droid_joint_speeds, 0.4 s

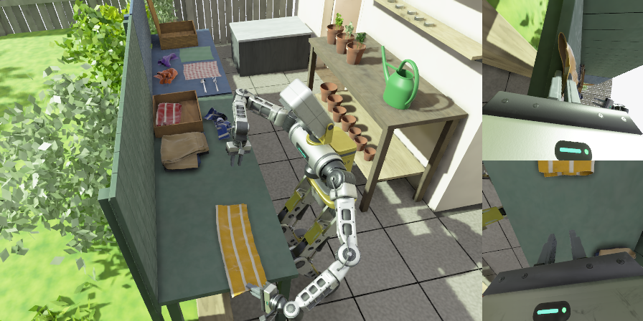R joints 108 51 -93 126 96 -90 -15, 375 -171 975, 18 0 -98, 98 -1 18, 26. L joints 33 59 -44 54 154 -67 -29, 513 379 807, 51 -82 -26, -5 -33 94, 7. Torso joints 347. Base. Camera 747 1034 2112, -24 -71 -66, -94 34 -3

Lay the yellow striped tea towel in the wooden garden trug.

[0.00, 0.00, 0.00, 0.00, 0.00, 0.00, 0.00, 0.76, 0.01, -0.01, 0.00, -0.02, 0.00, -0.01, 0.00, 0.99, 0.000, 0.000, 0.000, 0.000]
